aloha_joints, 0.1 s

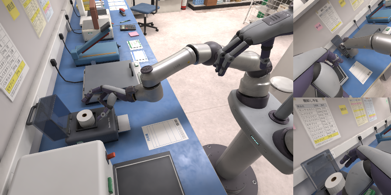R joints -17 66 41 81 -32 -30, 855 -67 991, 80 39 -45, 52 -83 20, 84, tips 16 -2 136, 27 99 138, 5 100 138, -11 30 88. L joints -54 7 95 -39 69 49, 389 51 1216, 0 0 -100, -98 17 0, 106, tips 17 12 136, 28 -115 137, 5 -116 138, -18 -116 134. Camera 710 377 1474, -11 -69 -72, -99 17 -1
[-0.948, 0.119, 1.652, -0.673, 1.207, 0.852, 1.00, 0.017, 0.012, 0.136, 0.028, -0.115, 0.137, 0.005, -0.116, 0.138, -0.018, -0.116, 0.134, -0.289, 1.148, 0.713, 1.406, -0.551, -0.516, 0.80, 0.016, -0.002, 0.136, 0.027, 0.099, 0.138, 0.005, 0.100, 0.138, -0.011, 0.030, 0.088]

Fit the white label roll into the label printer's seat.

[-0.948, 0.119, 1.652, -0.674, 1.207, 0.852, 1.00, 0.017, 0.012, 0.136, 0.028, -0.115, 0.137, 0.006, -0.116, 0.138, -0.018, -0.116, 0.134, -0.313, 1.004, 0.948, 1.291, -0.595, -0.369, 0.76, 0.016, 0.003, 0.137, 0.027, 0.099, 0.138, 0.005, 0.100, 0.138, -0.011, 0.030, 0.088]
